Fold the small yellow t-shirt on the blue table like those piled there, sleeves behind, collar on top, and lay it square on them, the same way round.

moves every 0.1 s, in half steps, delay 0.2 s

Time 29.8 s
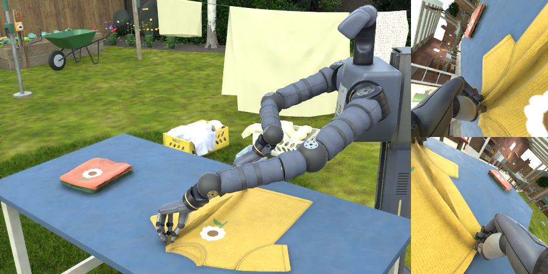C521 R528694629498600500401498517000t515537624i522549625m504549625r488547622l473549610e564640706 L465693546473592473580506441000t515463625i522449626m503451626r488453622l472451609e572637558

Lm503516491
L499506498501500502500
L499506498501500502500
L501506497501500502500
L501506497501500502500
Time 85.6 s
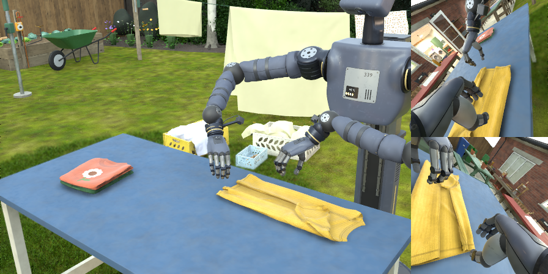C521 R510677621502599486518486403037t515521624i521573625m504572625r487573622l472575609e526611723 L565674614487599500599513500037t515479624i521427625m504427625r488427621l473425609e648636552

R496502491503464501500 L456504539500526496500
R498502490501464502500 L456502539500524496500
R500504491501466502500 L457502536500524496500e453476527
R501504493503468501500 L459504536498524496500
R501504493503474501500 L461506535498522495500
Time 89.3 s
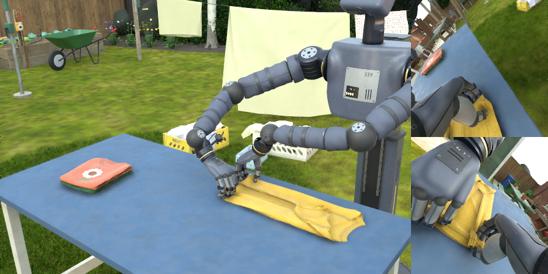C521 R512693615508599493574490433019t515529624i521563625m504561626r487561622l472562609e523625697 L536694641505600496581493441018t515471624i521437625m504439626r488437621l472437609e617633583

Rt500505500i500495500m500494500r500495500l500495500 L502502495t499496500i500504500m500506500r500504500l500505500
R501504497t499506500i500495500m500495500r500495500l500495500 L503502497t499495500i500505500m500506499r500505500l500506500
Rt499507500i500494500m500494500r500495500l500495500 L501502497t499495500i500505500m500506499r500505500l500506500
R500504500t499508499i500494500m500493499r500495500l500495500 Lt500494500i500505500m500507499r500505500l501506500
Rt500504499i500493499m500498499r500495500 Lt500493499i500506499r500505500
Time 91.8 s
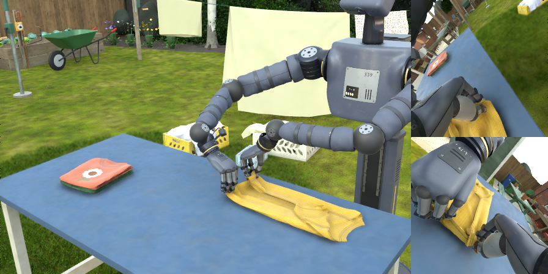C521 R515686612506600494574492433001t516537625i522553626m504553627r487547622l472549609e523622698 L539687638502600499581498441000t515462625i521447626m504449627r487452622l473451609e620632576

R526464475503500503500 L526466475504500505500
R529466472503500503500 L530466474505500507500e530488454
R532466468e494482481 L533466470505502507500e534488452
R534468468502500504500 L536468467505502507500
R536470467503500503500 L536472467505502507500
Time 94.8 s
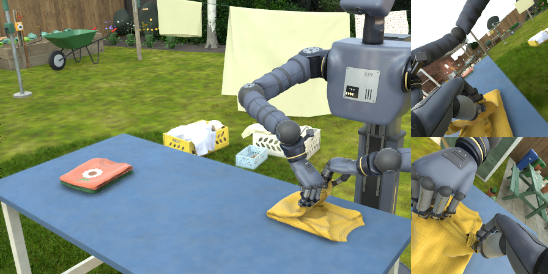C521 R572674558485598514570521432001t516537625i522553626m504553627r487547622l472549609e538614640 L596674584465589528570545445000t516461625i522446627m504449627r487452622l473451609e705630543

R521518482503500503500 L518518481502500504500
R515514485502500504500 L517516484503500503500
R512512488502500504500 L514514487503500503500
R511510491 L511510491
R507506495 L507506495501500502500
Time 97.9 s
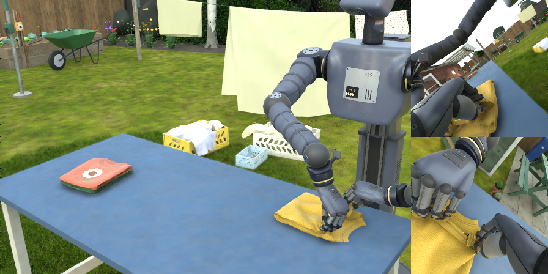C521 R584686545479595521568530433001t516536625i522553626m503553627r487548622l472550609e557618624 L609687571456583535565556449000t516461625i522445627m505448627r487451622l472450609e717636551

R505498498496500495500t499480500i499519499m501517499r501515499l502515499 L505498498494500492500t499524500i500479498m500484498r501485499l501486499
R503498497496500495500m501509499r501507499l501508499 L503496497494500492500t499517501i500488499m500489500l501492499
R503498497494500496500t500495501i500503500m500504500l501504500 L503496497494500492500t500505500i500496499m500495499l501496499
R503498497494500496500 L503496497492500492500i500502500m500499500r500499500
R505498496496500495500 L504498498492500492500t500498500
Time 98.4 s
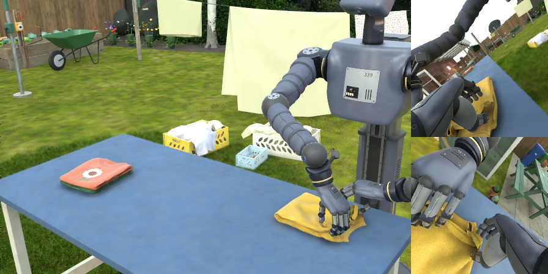C521 R586686544483597517570524432039t515520624i520574625m504573625r488573622l472574609e556619625 L610686570463588530569547446039t515481624i521425625m504427625r487428622l471426609e717633549

R505498496496500495500t500501500 L504498498494500492500
R505500496495500493500 L505498496494500492500
R505502496492500492500 L507500495491500489500
R508502494492498491500 L508502494488498483500
R511502491488498488500 L509502492485498480500
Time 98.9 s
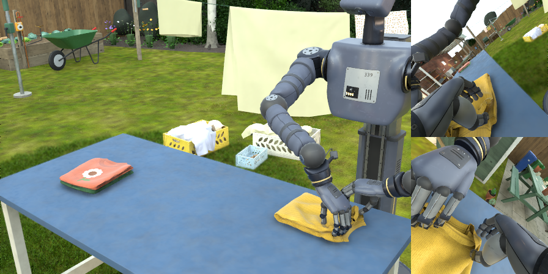C521 R587686542488599512571517431037t515521625i521573626m504573625r488573622l473575610e555620627 L611686569470592524573538443037t515479624i521427625m504428625r487427622l472425609e717629547

R514502487488498488500 L512502488485498480500
R516500486488498488500 L513500485486496482500
R518500486492500491500 L515500485489496485500
R516498486492500492500 L516500486490496487500
R518498486492498492500 L518498486491494489500e502480495
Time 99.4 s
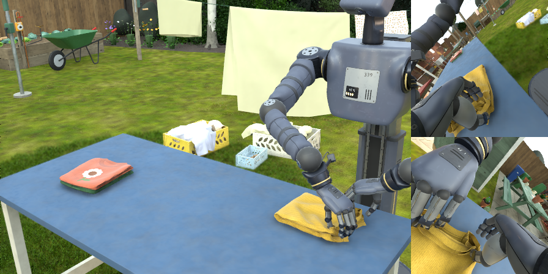C521 R591686539498600501573502431037t515521625i521573626m504573626r488573622l473575610e554625629 L615686565486598510579517441037t515479624i521427625m504428625r487427622l472425609e716624544

R517498484493498494500 L517496484493494490500
R517496484496498495500 L517496484494494492500
R518496486497498497500 L516496486495494493500
R514496487 L515496489496494495500
R509496492499500498500 L509498492
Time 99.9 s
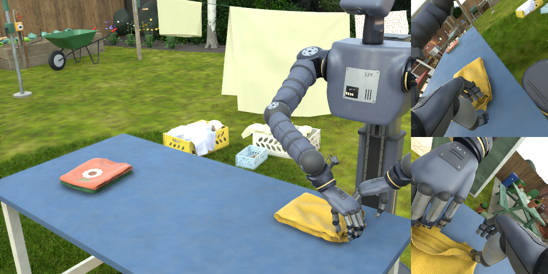C521 R596686534504600496574494433037t515521625i521573626m504573626r488573622l473575610e558627627 L620686561495600503583506445037t515479624i521427625m504428625r487427622l472425609e717620543

R505496496 L505498496
hold
R500500500
hold
Rt500499500i500501500m500501500r500501500l500501500 Lt500502500i500498500m500498500r500498500l500498500
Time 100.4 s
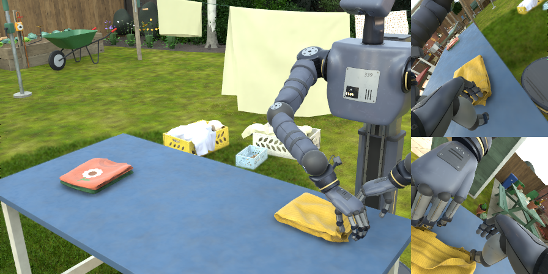C521 R598685533505600495574493433037t515521625i521573626m504573625r488573622l473575610e560627626 L622685559497600502584504446037t515479624i521427625m504428625r487427622l472425609e719618543

R500492500t500491500i500509500m500509500r500509500l500508500 L500492500t500510500i500490500m500489500r500489500l500490500
R500480500t500490500i500510500m500510500r500510500 L500480500
R500472500l500507499 L502474499
R502472499l500504499 L502472499m500498500
R500480500 L500480500500496500500
R496490502500498500500l500501500e493488499 L496490502500492500500
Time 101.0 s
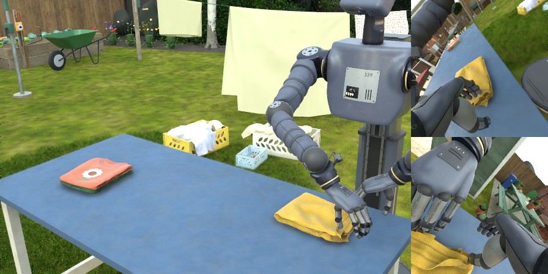C521 R598681533505600495574493433055t515512625i521582626m504582626r488582622l473583610e559625626 L622682559497600502584504446055t515488624i521418625m504417625r487417622l472415609e720617543

R492496506 L495494504502490499500
R490494507501498502500 L494494507500486500500
R488494507501496502500 L492494508500482500500
R486492508501496502500 L491494508500478500500
R483492512503496501500e486486504 L490492511499474498500
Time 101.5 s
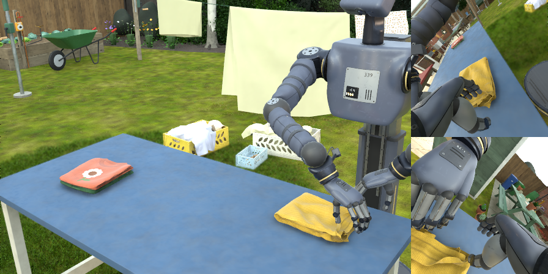C521 R597678533504600496575494434057t515511625i521583626m504583626r488583622l473585609e557623626 L621679560497600502588504453057t515489624i521417625m504417625r487416622l472415609e721616543

R480492513503496503500 L488490512499470498500
R478492514503496503500 L486490513500468500500
R476490515503494503500 L484490514500466500500
R474490516502494504500 L482490514499464498500
R477490517501494502500 L482490514499464498500
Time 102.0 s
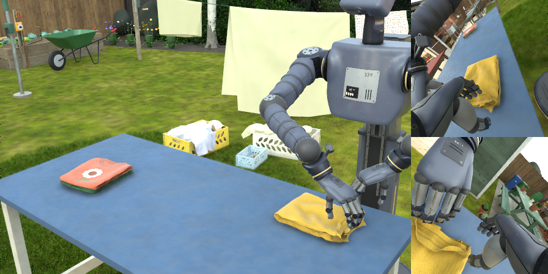C521 R592676536502600498577497437057t515511625i521583626m504583626r488583622l473585609e554620627 L618676562497600501597503477057t515489624i521417625m504417625r487416622l472415609e721616543

R475492518503496501500 L482490514500464500500
R477492517503496503500 L482492514500464500500
R477494517502496504500 L482494514501464497500e464526494
R474496516502496504500 L482494514501464497500e457526492
R475496518 L480494515499464498500
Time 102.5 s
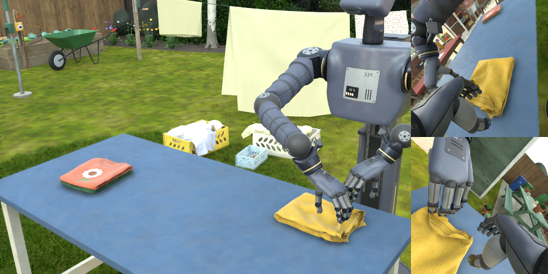C521 R585674541500600500580500440057t515511625i521583626m504583626r488583622l473585609e549619630 L614674566498600500599502511057t515489624i521417625m504417625r487416622l472415609e715622543

R475496518503496501500 L480496515499466498500
R475498518 L480498515500466500500
R477498517502498504500 L480498515502466499500
R478500519502498504500 L480500515501466497500
R476500519503498501500 L480500515501466497500
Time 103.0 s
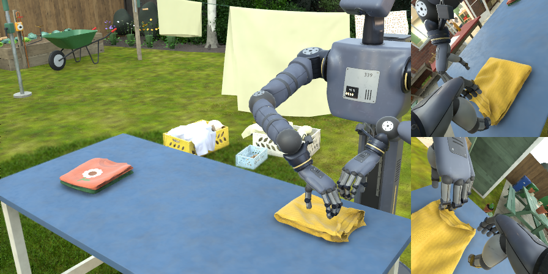C521 R578673546498600501582502443057t515511625i521583626m504583626r488583622l473585609e545618634 L609673570499600500590501543057t515489624i521417625m504417625r487416622l472415609e703631542

R473500518503498501500e486494513 L480500515502466499500
R478500519e485492511 L478500514502466499500
R478500519503498501500 L478502514501466497500
R476502519 L478502514501466497500
R473502518503498501500 L477502512502466499500
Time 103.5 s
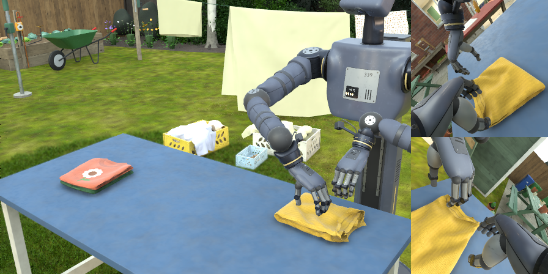C521 R571673551496600503583505445057t515511625i521583626m504583626r488583622l473585609e541617638 L603673574500600502572498570057t515489624i521417625m504417625r487416622l472415609e686641545

R475502518 L477502512503466501500
R476502519503500501500 L477502512504468500500e446516521
R476502519503500501500 L475502513504468500500e438474494
R476504519503498501500 L475504513502468499500e430434470
R476504519 L475504509502468499500e431424471
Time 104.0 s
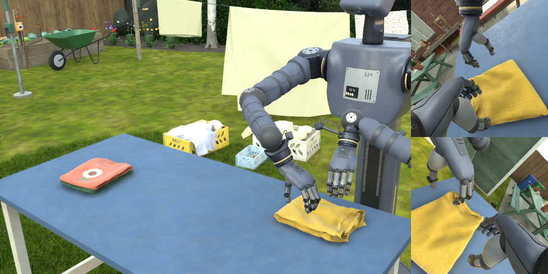C521 R564673556495600505584507446057t515511625i521583626m504583626r488583622l473585609e537617642 L597673578500600505546496589057t515489624i521417625m504417625r487416622l472415609e670648551

R478506519502500499500 L475504509504468500500e442438482
R479504516503500501500 L478502510505470502500e449452494
R480504515504500500500 L481504511503474501500e457468501
R484504514 L482504508503476501500e463476505
R486504513 L485504506503480501500e472482506
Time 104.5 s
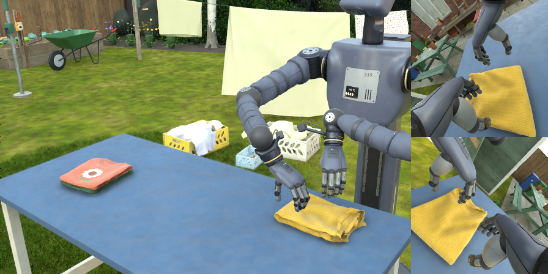C521 R558675561494600507584508447057t515511625i521583626m504583626r488583622l473585609e535618646 L590674581498600508517493598057t515489624i521417625m504417625r487416622l472415609e653632546

R487504510 L487502506503484501500e478488505
R491502508 L489502505501488502500e483492505
R494502507502500499500 L493502505501492502500e487496506
R495500504 L497502503502494499500e493498503
R498500501
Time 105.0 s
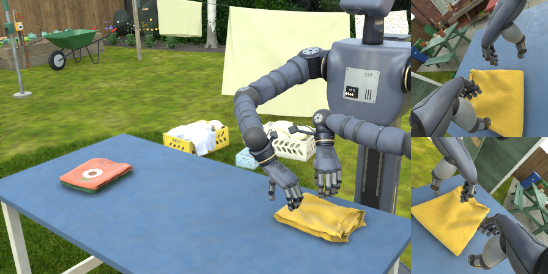C521 R554676564495600508584509447057t515511625i521583626m504583626r488583622l473585609e533618648 L586675582495600509500491600057t515489624i521417625m504417625r487416622l472415609e646627548

hold
hold
hold
B500500507
B500500521
L501500497 B500500539
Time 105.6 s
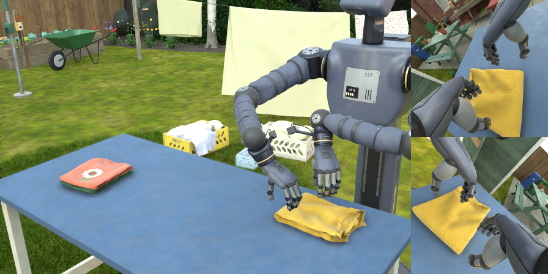C521 R554676565495599509584509447057t515511625i521583626m504583626r488583622l473585609e533618649 L585676583495599509497491600057t515489624i521417625m504417625r487416622l472415609e645627549

R505500496 B500500553
B500500562
R504500498 B500500564
B500500560
B500500550
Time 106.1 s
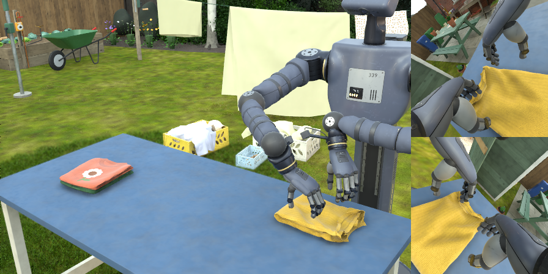C521 R570676550494599508591509460057t515511625i521583626m504583626r488583622l473585609e537618630 L599676573494599508482491598057t515489624i521417625m504417625r487416622l472415609e663627548

B500500535
B500500517
R496500502
R495500502
hold
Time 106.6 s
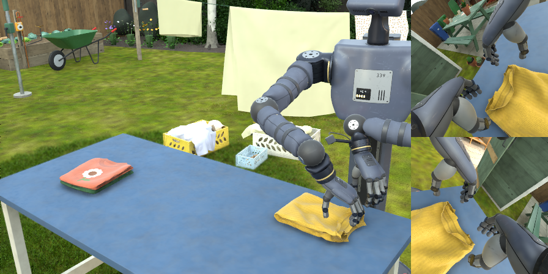C521 R591676538492599507597509476057t515511625i521583626m504583626r488583622l473585609e545618611 L615676565492599507466490594057t515489624i521417625m504417625r487416622l472415609e682627551

L500500500
hold
hold
hold
R501506502502502499500 L498506501
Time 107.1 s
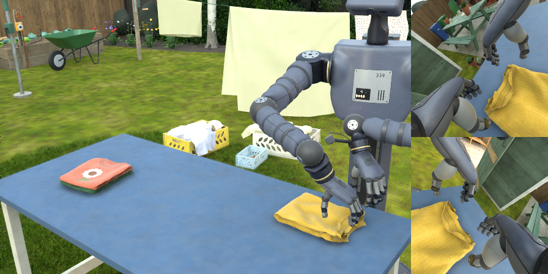C521 R590676539493599507597509475057t515511625i521583626m504583626r488583622l473585609e544618612 L614676565493599507466491594057t515489624i521417625m504417625r487416622l472415609e681627551

R501512502504506498500 L499512498499498503500e501494497
R503518501506510499500 L499520498e500490496
R503522501506512499500 L498522496500496504500e501492497
R503526503506512499500 L497524497500496504500e501496497
R502526504506512499500 L497524497500496504500e499496498
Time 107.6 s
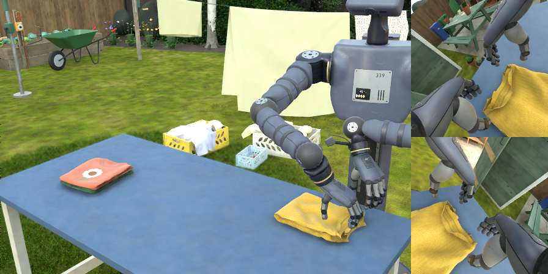C521 R590678539494599510595509471057t515511625i521583626m504583626r488583622l473585609e545619612 L614678565491599507466491594057t515489624i521417625m504417625r487416622l472415609e681626551

R502526504505512498500 L497526497500496504500e499496498
R502524504505512498500 L498524496500498504500e500498500
R502520504506510499500 L498520496500498504500e501502502
R503514501504506500500 L499516498
R500514500 L500514500
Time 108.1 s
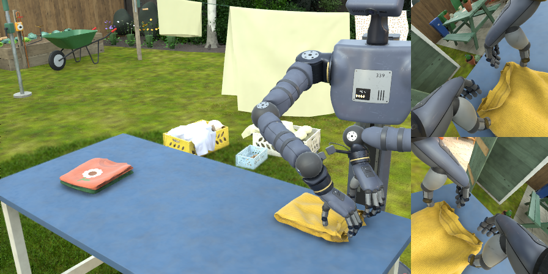C521 R591685540497599517592510461057t515511625i521583626m504583626r488583622l473585609e546623612 L613685564487599506463489592057t515489624i521417625m504417625r487416622l472415609e681625551

R500514500 L500512500
R500512500 L498512501
R500512500 L498514501
R501514502 L500514500
R501514502 L502512499
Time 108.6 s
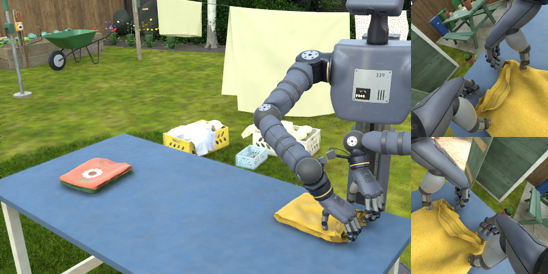C521 R591689540497598519591511459057t515511625i521583626m504583626r488583622l473585609e547624612 L613689564486599506463489592057t515489624i521417625m504417625r487416622l472415609e682627551

R500514500 L501512502
R502512499 L501512502
L500508500
hold
R498504501
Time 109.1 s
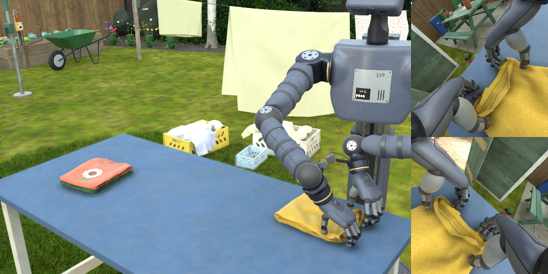C521 R591693540497598519591510459057t515510625i521583626m504582625r488583622l473585609e549626612 L613693564486599506463489592057t515489624i521417625m504417625r487416622l472415609e682629552

Rm500501500
Rt500502500i500499500m500499500r500498500l500498500 Lt500498500i500502500m500501501r500502500l500503500
Rt500505500i500496500m500495500r500495500l500494500 L498502501t500494500i500505500m500505500r500505500l500506500
R496504502 L497504503l500506500
R495504502502502499500i500495500m500495500r500495500l500495500 L498504505501498502500i500505500m500505500r500505500l500506500
R493504503t500504500i500495500m500495500r500495500l500495500 L498504505t500496500i500505500m500504500r500505500l500506500
R495504502t500505500i500494500m500495500r500495500l500495500 Lt500496500i500505500m500504500r500505500l500506500
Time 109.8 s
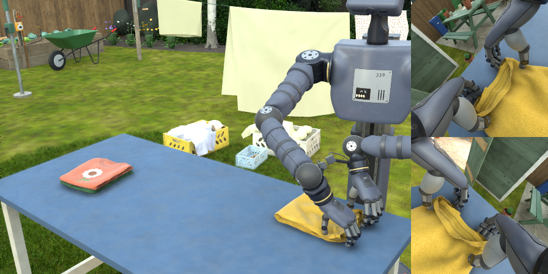C521 R591693540497598518591510459053t515511625i521580626m504579625r488579622l473580609e549626612 L613693564486599506463489592050t515486624i521421625m504421625r487420622l472420609e681629552

R495504502501500502500i500494500m500495500r500495500l500495500 L497502503t500496500i500505500m500504500r500505500l500506500
R495504502t500505500i500494500m500495500r500494500l500495500 L498502505503500501500t500496500i500505500m500504501r500505500l500506500
R495504502t500505500i500494500m500495500r500494500l500495500 L498502505t500495500i500505500m500504501r500505500l500505500
R495504504502500499500t500505500i500494500m500495500r500494500l500495500 L497504503501500502500t500495500i500505500m500504500r500505500l500505500
R495504504t500506500i500493500m500495500r500494500l500495500 L497504503t500495500i500505500m500505500r500505500l500505500
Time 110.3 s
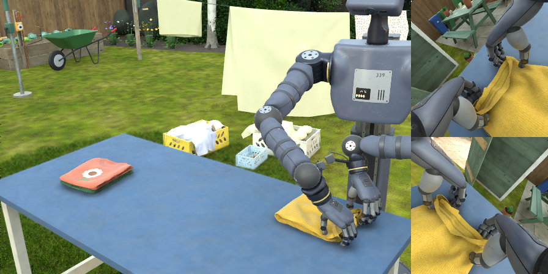C521 R589693541496598519590511458041t515516625i521572626m504572625r488572622l473573609e548626613 L612693566485599507462488592039t515482624i521428625m504426625r487428622l472429609e681629553

R495504502501500502500t500506500i500493500m500495500r500494500l500495500 L498504505503502501500t501495500i500505500m500505500r500505500l500505500
R495504502t500506500i500493500m500495500r500494500l500495500 L498504505t501494500i500505500m500505500r500505500l501505500
R495504502503500501500t500507499i500493499m500495500r500494500l500495500 L497504503501500502500t500494500i500505500m500505500r500505500l501505500
R495506502t500507499i500493499m500495500r500494500l500495500 L497504503502500504500t500494500i500506500m500505500r500505500l500505500
R495506502503500501500t500507500i500493500m500495500r500494500l500495500 L499504503503500503500t500494500i500506500m500505500r500505500l500504500
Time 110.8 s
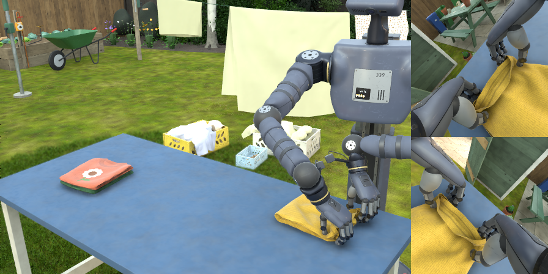C521 R588693541495598520590513459026t515522625i521562626m504564625r488562622l472565609e548626613 L612693567484598508463486592027t515476625i521435626m504433625r488435622l472437609e681630553

R495506502m500495500r500494500l500495500 L499504503503500503500t500493500i500506500m500505500r500505500l500504500
R496506502501500502500t500506500i500494500m500494500r500494499l500495500 L499504503t500493500i500507500m500505500r500505500l500505500
Rt500508500i500493499m500494500r500494499l500495500 Lt500492499i500507499m500505500r500505500l500505500
Rt500504499i500492498m500494499r500494500l500495500 Lt500497499i500509499m500506500r500505500l500505500
Rm500493499l500495500 Li500509498m500506499r500506500l500505500
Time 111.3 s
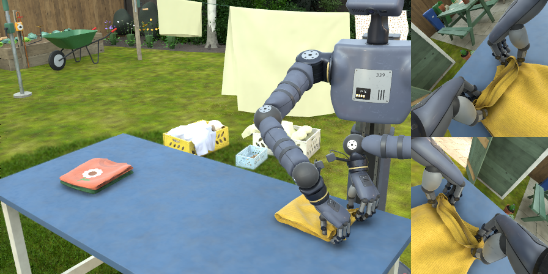C521 R587693542494597522590515459014t515527625i521554626m504558626r488553622l472557609e548625612 L611693568481598510463483591015t515471625i521442626m504439626r487443622l472444609e682630553

Rm500494500l501495500 Lm500507499r500506500l500504500
Ri500497499m500494499 Li499507498m500507499r500506500
Rt500510498i500497499m500498498 Li499503499m500506499
Rt502528492i499488495m501494496l500499500 Li499502499m500507499
R496506502t505543481i497479490m501490494 Lt500493499i500503499m500502499
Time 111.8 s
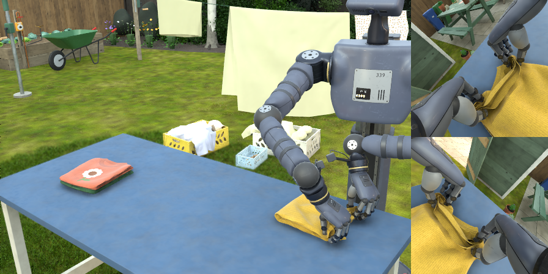C521 R587693542494597522590515459009t515526625i521549625m504551626r488547622l472550609e548625612 L611693568481598510463483591010t515473625i522448626m504446626r487451622l472451609e682630553

Rt506547474i496475486m501487493 Lt502474492i499512495m501506496
Rt506545474m501487493 Lt505458482i498521490m501510494
Rt506545474i496474485m501487493 Lt507449472i496526485m501514492
Ri496473485
Rm502486493 Lt506452473
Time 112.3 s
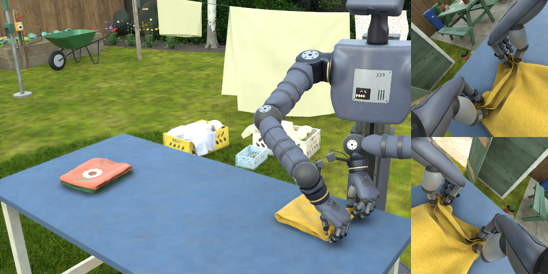C521 R587693542494597522590515459001t515534624i522549625m504549625r488547622l472549609e548625612 L611693568481598510463483591005t515471625i522452625m504449625r487453622l472451609e682630553

Li496528485m501513493
Lt506452473
Rt507545474 Li496529484
Lm503514493
hold
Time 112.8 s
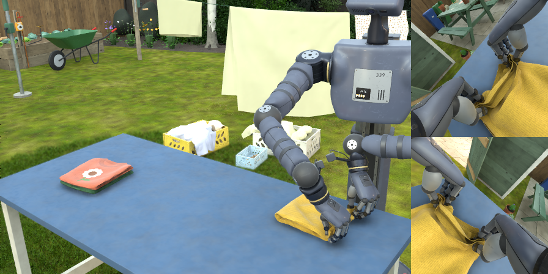C521 R587693542494597522590515459000t515534624i521550625m503549625r488547622l472549609e548625613 L611693568481598510463483591003t516468624i522449626m502450625r487453622l472451609e682630553

hold
hold
Rm503486492
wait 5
R496500502 L498498501
R495494502 L498492501499500498500
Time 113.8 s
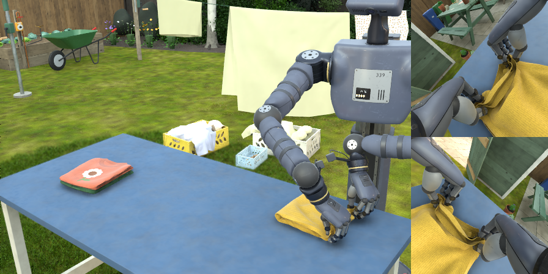C521 R587693542494597522590515459000t515536623i522551626m503548625r488547622l472549609e548625612 L611693568481598510463483591003t516468624i521449626m504450626r487453622l472451609e682630553

R493484503499500498500 L497484503498500496500e486488497
R493476505 L493476505497500497500
R493470505497500497500 L493470505497500497500
R495470504 L495470504t506452473
R495470504499500498500 L496470506498500496500
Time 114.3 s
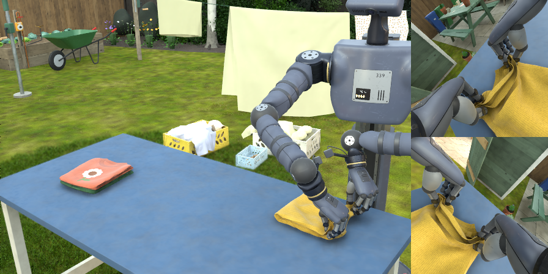C521 R586689543495598521590514459000t515537623i522551626m503547625r488547622l472549609e545624614 L610689568483598509463485592003t516468624i521449626m504450626r487453622l472451609e680628552

R495472504498500496500e484482507 L496472506
R495472504 L493472505497500497500
R493474505497500499500 L493472505
R497476503 L497478503499500498500
R497484503499500498500 L498484501499500498500
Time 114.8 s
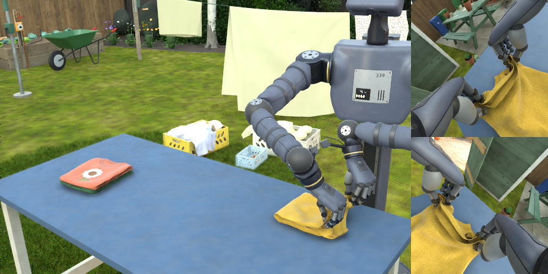C521 R585681544497598519590511459000t515537623i522551626m503547625r488547622l472549609e541620616 L609681570485599506462489592003t516468625i521449626m504450626r487453622l472451609e676626552

R501492502 L498492501
hold
R500500500
hold
hold
hold
